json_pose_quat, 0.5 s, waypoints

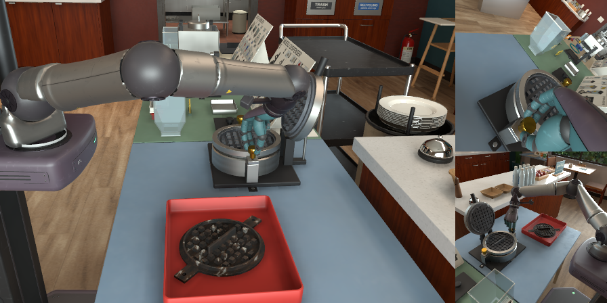R 559 125 113, 0 0 -100, -49 87 0, 20, tips 15 31 124, 24 66 125, 6 65 125, -10 40 61, -21 40 55. Base. Camera 468 -865 581, 2 90 -44, 100 -1 2
{"arm": {"position": [0.559, 0.125, 0.113], "rotation": [0.001, 0.254, -0.967, -0.001], "gripper": 0.020, "thumb": [0.015, 0.031, 0.124], "index": [0.024, 0.066, 0.125], "middle": [0.006, 0.065, 0.125], "ring": [-0.010, 0.040, 0.061], "little": [-0.021, 0.040, 0.055]}, "base": [0.000, 0.000, 0.000]}

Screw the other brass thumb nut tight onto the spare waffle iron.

{"arm": {"position": [0.557, 0.125, 0.112], "rotation": [0.003, -0.319, -0.948, 0.000], "gripper": 0.005, "thumb": [0.016, 0.049, 0.118], "index": [0.023, 0.058, 0.123], "middle": [0.006, 0.056, 0.122], "ring": [-0.009, 0.041, 0.057], "little": [-0.021, 0.040, 0.052]}}
